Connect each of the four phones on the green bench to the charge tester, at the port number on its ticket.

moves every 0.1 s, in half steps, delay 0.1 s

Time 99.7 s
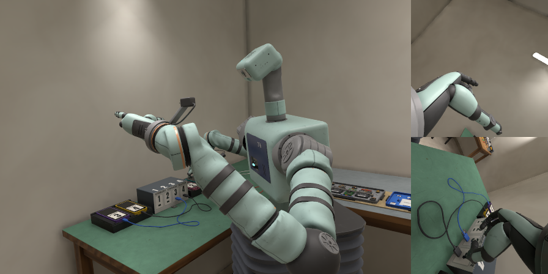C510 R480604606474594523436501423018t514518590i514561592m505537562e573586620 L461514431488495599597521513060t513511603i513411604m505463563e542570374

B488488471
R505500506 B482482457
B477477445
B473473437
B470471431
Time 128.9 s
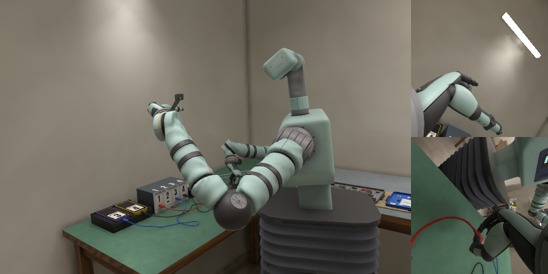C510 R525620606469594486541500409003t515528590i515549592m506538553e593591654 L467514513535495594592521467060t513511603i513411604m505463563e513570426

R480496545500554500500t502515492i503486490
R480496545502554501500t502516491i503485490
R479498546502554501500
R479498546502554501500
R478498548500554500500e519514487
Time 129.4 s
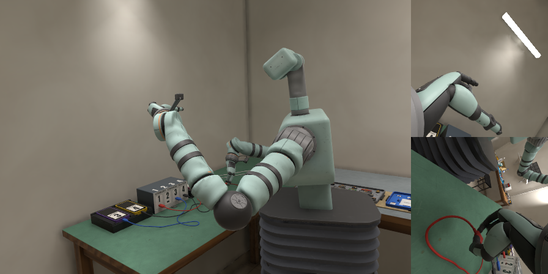C510 R519619620466594503490500401003t515528590i516549592m506538553e602593653 L467514513535495594592521467060t513511603i513411604m505463563e513570426

R474500553500556500500e511518485
R470504555502554501500
R463510555502552501500
R459514554502548501500
R461514544502530501500
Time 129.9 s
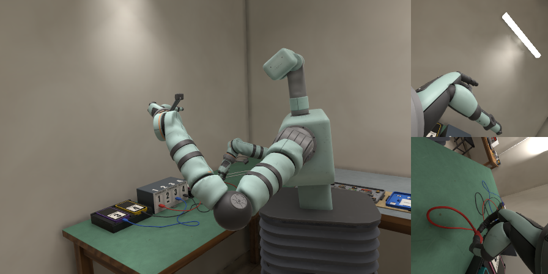C510 R510621636472594519442500418003t515528590i516549592m506538553e604597650 L467514513535495594592521467060t513511603i513411604m505463563e513570426

R469514532
R479510519
R489506509
R496500502t501512494i502488492
Rt500507497i501492495
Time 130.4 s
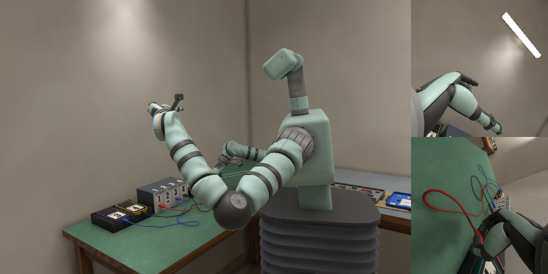C510 R504625642474594522436500424003t515528590i516549592m506538553e599599649 L467514513535495594592521467060t513511603i513411604m505463563e513570426

Rt500506497
Ri500493496
R502498501
Re497506493
hold
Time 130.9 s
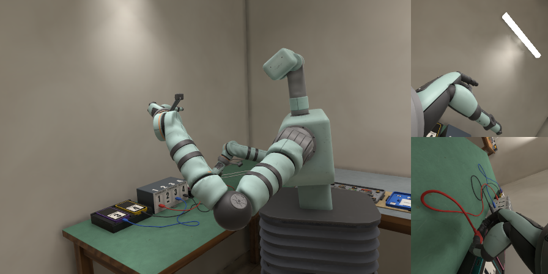C510 R504625643474594522436500423004t515527590i515549591m506538553e599599649 L467514513535495594592521467060t513511603i513411604m505463563e513570426

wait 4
R501496498
hold
R501498498
hold
hold
R501502513495500496500
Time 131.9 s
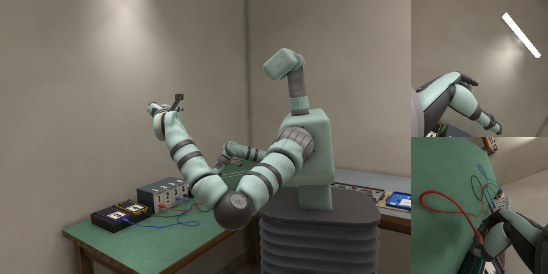C510 R504625642474594522436500423004t515527590i515549591m506538553e598599648 L467514513535495594592521467060t513511603i513411604m505463563e513570426

R501508526493498493500
R499512532491498491500
R497510532493498493500
R494506525
R491502516498500499500
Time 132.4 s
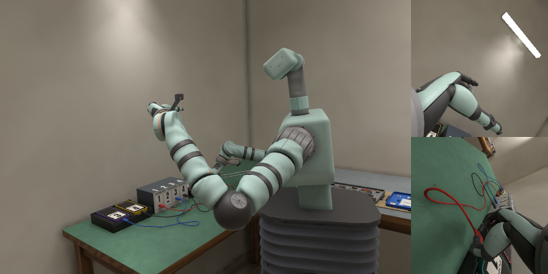C510 R503628649479597516437499422004t515527590i515549591m506538553e596597650 L467514513535495594592521467060t513511603i513411604m505463563e513570426

R493498510
R495496506
R498496503
R499498502
hold
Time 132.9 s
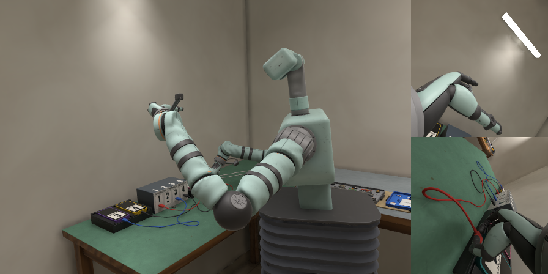C510 R501628651480597515437499423004t515527590i515549591m506538553e593596651 L467514513535495594592521467060t513511603i513411604m505463563e513570426

Rt501508497i502492495
Rt500509496i502490494
Rt500508497i501491495
Ri501491495
R500496500502498501500t501514493i503487491m500500501
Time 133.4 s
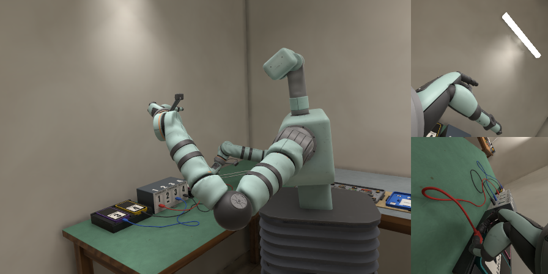C510 R501628651480597515437499423004t515527590i515549591m506538553e593596650 L467514513535495594592521467060t513511603i513411604m505463563e513570426

R499496502503496500500t501516492i503485490
R498498503504496501500t501517491i503484489
R496500505506494502500t502520489i504482487
R496500505508492503500t502522486i504480484m500500499
R495500506509492504500t502524484i504478482
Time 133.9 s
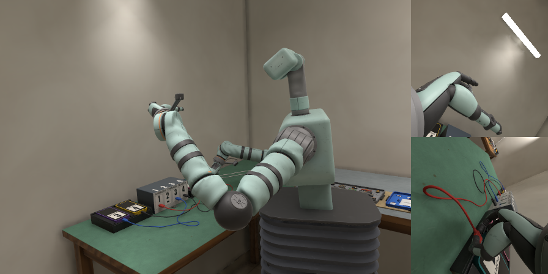C510 R500628652478596518440502420003t516527590i516549591m506538553e592596651 L467514513535495594592521467060t513511603i513411604m505463563e513570426

R494502505508492503500t502526481i505477479
R495500506503494502500
R495500506502496501500
hold
R498498503
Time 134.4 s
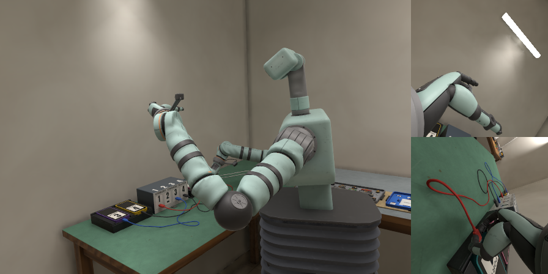C510 R500629653475594521445504417003t517528591i516548591m506538552e591596650 L467514513535495594592521467060t513511603i513411604m505463563e513570426

hold
hold
hold
hold
hold
R499500502t500516490i503485490
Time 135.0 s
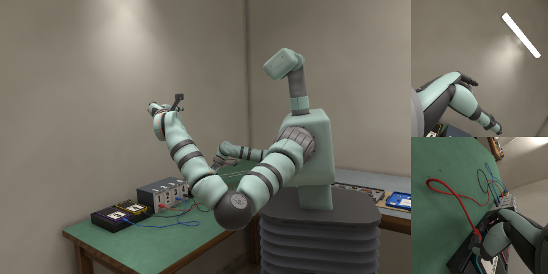C510 R499629653475594521445504417003t517528591i516548591m506538552e591596650 L467514513535495594592521467060t513511603i513411604m505463563e513570426

R499504502t500502499i500498499
R500504503t500499500i500501500
R502504501t499498500i500502500
Rt499497500i500502500
R502500501t500497500i500502500
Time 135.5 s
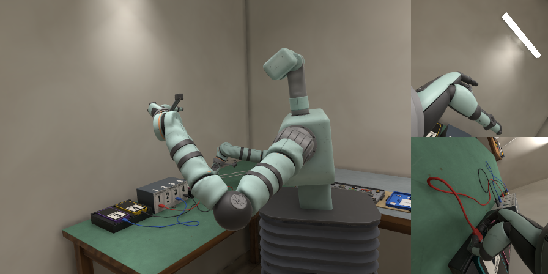C510 R499630653475594521445504417006t517526591i515550591m506538552e591597650 L467514513535495594592521467060t513511603i513411604m505463563e513570426

R503498500t499496500i500505500m500499503
Rt498498500i499504500m500499505
hold
Rm500500505
R504496498498500499500t499501499m500500505
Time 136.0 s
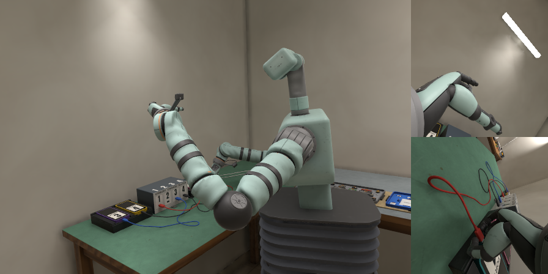C510 R499630653475594521445504417011t516523591i515555591m506537557e591597650 L467514513535495594592521467060t513511603i513411604m505463563e513570426

R514494488493504493500
R522492479486508485500t499501500
R518492486482508480500m499500501
R508496496481508479500t500502500i500498500
R499498502480508480500t500504500i500495500m500500501
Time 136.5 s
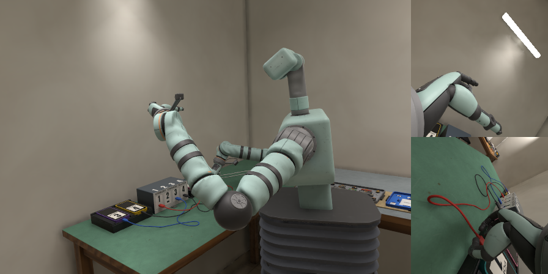C510 R503630650487598512441502419009t515524591i515555591m505537562e591594652 L467514513535495594592521467060t513511603i513411604m505463563e513570426

R499498502481508482500t500504500
R499496502488504489500i501495500
Rt500502500i501495500
Rt500497500i501495500
Ri501495500
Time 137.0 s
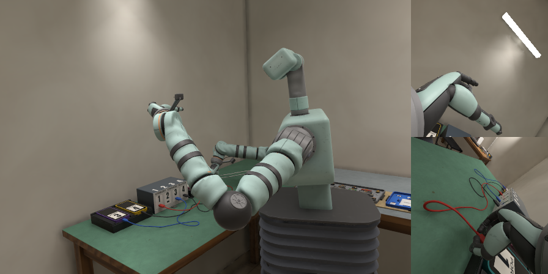C510 R503630650498600501438500422002t515528591i516548592m506537562e586591654 L467514513535495594592521467060t513511603i513411604m505463563e513570426

Ri500495500
R500498500t500502499i500499499
Rt500506498i500498498m500500498
Rt500500499i500499500m499500500
R500494500498502496500t500501499i500497499m500500499
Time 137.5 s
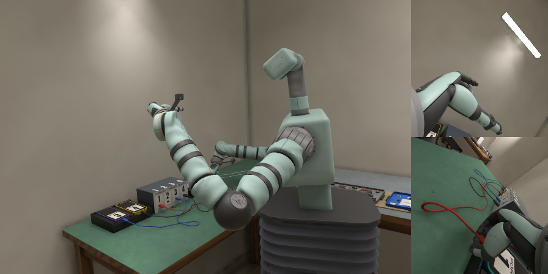C510 R503630650498600501438500422000t515527590i516544591m506537562e586591654 L467514513535495594592521467060t513511603i513411604m505463563e513570426

R499492502495504494500t500502499i501496499m500500497
R498492503495504494500
R499494502496502492500t500503499
R499494502t500505499i501495498m500500497
R499496502t500506498i501495497
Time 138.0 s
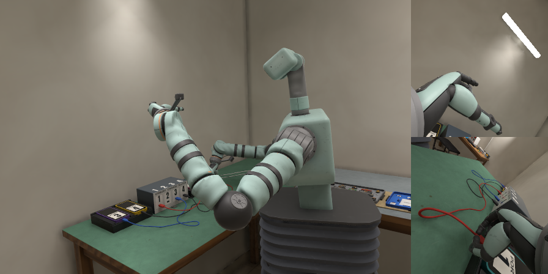C510 R502629650504600497436500423000t516527590i517542591m505537559e584590655 L467514513535495594592521467060t513511603i513411604m505463563e513570426

Rt499507498i500494497m500500497
Rt499507498m500500498
Rt499509497i498493496m500500498
R500498503t500515493i500488491
R499498504t501518490i502485487m500501498
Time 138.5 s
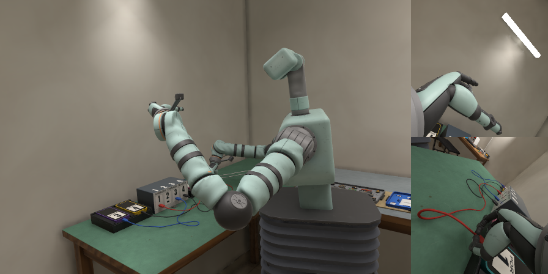C510 R502628650504600497436500423000t516528590i518541591m505537555e584589655 L467514513535495594592521467060t513511603i513411604m505463563e513570426

R501498506t501518490i503484487
R500498507i503484486
R496498509t501516491i503485487
R495498511t501517491i504484487
R493498513500502500500
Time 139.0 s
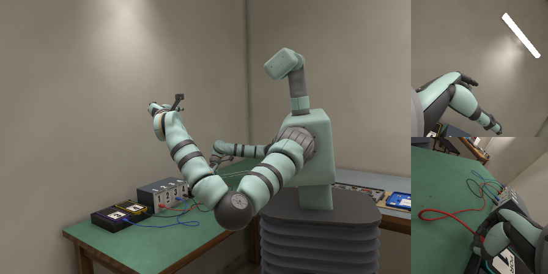C510 R502628650504600497436500423000t516530590i516541592m505538553e583589655 L467514512535495594592521467060t513511603i513411604m505463563e513570426

R489498515t501517490i504483486
R488498516
R487498518
hold
R491496516
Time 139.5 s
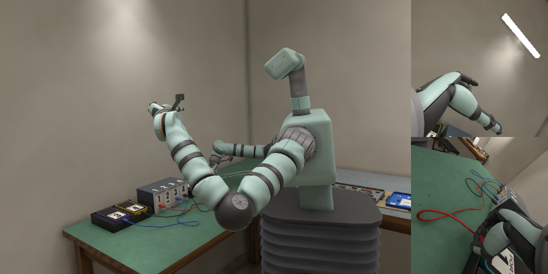C510 R501629651504600497435500424000t517530590i516541592m505538553e582589654 L467514512535495594592521467060t513511603i513411604m505463563e513570426

Rt500515492i503485488
Rt500512494i503487490
Rt499509496i502490493m500499501
R491498516t498505498i501493495m500499502
Rt498504498i501494496m500499504
R495498511e495504496
R499498504
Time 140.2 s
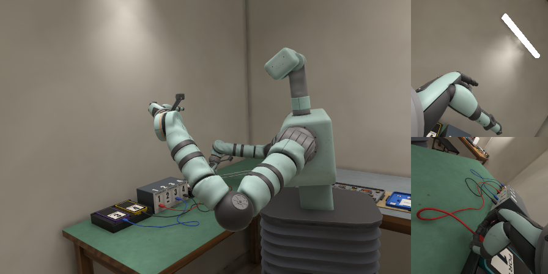C510 R501628651504600497435500424000t517530591i517542593m505537556e582589655 L468514512535495594592521467060t513511603i513411604m505463563e513570426

R502500501t498505498i501493495
R504498498t498506497i501492494m500500499
R505496496m500500498
Ri502493495
R504496498t499504498i501494496m500500498
